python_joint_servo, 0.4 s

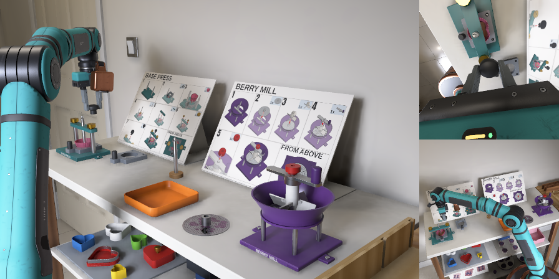R joints -54 18 71 0 91 142, 523 626 177, 0 -1 -100, 100 3 0, 37. Camera -79 -794 444, 60 76 -26, 78 -62 -2
arm.servo_j([-0.937, 0.314, 1.242, -0.008, 1.582, 2.481])
arm.gripper.move(0.037)

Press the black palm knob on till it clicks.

arm.servo_j([-0.996, 0.387, 1.141, 0.001, 1.609, 2.540])
arm.gripper.move(0.028)
